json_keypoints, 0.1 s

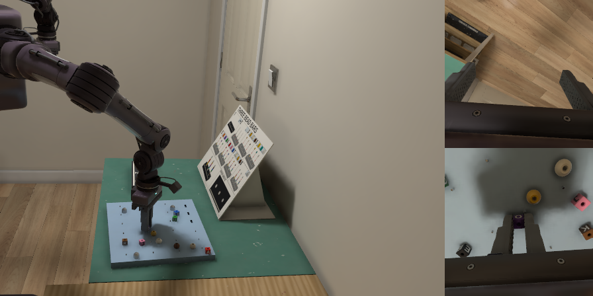R 352 -414 35, 0 0 -100, -80 -61 0, 14. L 350 373 320, 0 0 -100, 0 100 0, 110. Base. Camera -267 -1477 764, 59 72 -36, 79 -61 8
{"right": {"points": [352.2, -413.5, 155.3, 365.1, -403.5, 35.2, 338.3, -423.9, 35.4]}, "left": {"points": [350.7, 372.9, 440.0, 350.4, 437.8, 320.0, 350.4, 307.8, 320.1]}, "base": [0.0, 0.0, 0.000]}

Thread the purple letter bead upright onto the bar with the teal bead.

{"right": {"points": [352.3, -413.1, 156.0, 359.9, -407.2, 36.0, 344.0, -419.4, 36.1]}, "left": {"points": [350.6, 372.9, 440.1, 350.4, 437.8, 320.0, 350.4, 307.8, 320.1]}, "base": [-0.1, -0.2, 0.000]}
